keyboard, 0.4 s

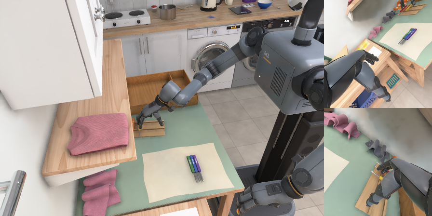R -93 799 829, 0 100 0, -100 0 -5, 92, tips 17 -7 124, 29 101 125, 6 101 125, -13 40 67. L 284 737 372, 0 100 1, 100 0 -8, 96, tips 17 13 122, 29 -106 123, 6 -107 125, -18 -107 121. Base. Camera 1699, -3 64 77, 100 5 0

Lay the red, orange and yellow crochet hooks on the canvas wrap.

R> a53 f7 w35 e1 z2
